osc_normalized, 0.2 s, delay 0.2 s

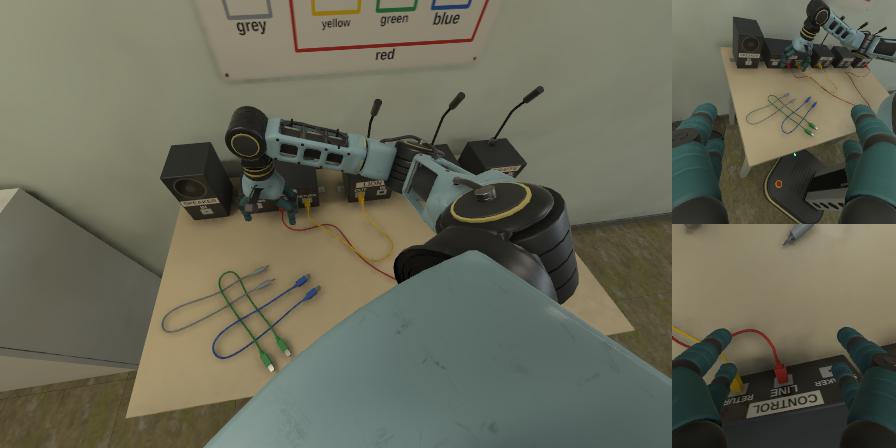R 467 -194 93, 0 4 -100, 76 65 3, 92, tips 18 -53 131, 19 54 132, -19 54 132, -19 -55 132. L 326 296 361, 31 -81 -49, -81 -49 31, 112, tips 19 66 131, 19 -66 131, -19 -66 131, -19 66 131. Base. Head -45 56. Camera 103 -49 578, 39 -40 -83, -71 -71 0

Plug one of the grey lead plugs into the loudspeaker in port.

[-0.045, 0.103, -0.009, 0.029, -0.133, -0.170, 0.01, 0.000, 0.070, -0.080, 0.000, -0.056, -0.070, 0.000, -0.056, -0.070, 0.000, 0.043, -0.059, 0.000, 0.000, 0.000, 0.000, 0.000, 0.000, -1.00, 0.000, 0.000, 0.000, 0.000, 0.000, 0.000, 0.000, 0.000, 0.000, 0.000, 0.000, 0.000, 0.000, 0.000, 0.000, 0.000, 0.000]
